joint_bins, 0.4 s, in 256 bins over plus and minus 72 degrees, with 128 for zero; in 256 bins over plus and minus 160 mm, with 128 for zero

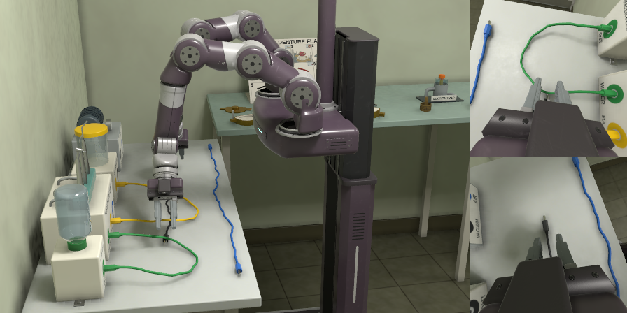R joints -15 38 43 84 125 -44 -20, 398 -233 71, -6 -60 -80, -100 8 1, 30. L joints -5 55 14 100 104 -40 -17, 444 290 70, 4 62 -78, 100 -8 0, 30. Torso joints 787. Base. Camera 432 1811 843, -11 -93 -36, -99 12 -2

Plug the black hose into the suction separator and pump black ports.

127 128 128 128 129 127 128 82 129 128 128 128 127 129 128 82 128 128 88 128
